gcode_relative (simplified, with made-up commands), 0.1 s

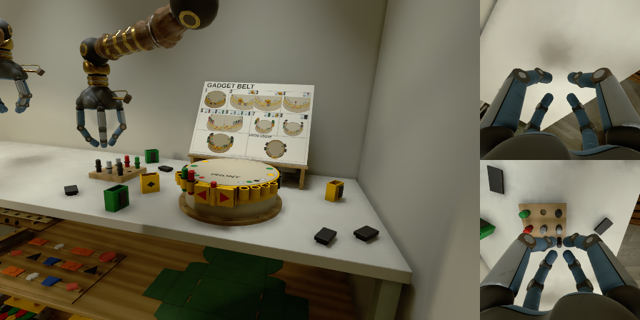R 582 58 132, -1 -1 -100, -67 75 0, 25, tips 0 -22 179, 22 0 179, 0 22 179, -22 0 178. L 641 520 215, 0 0 -100, 0 -100 0, 50, tips 0 35 179, 34 0 178, 0 -35 179, -35 0 179. Base. Camera -138 -578 303, 95 21 -25, 23 -97 4

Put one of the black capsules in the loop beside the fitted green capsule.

T1 G91 G1 X1.0 Y9.5 Z-5.0 A-0.1 B-0.2 C0.9 S24.7
T2 G91 G1 X0.0 Y0.0 Z0.0 A0.0 B0.0 C0.0 S49.9
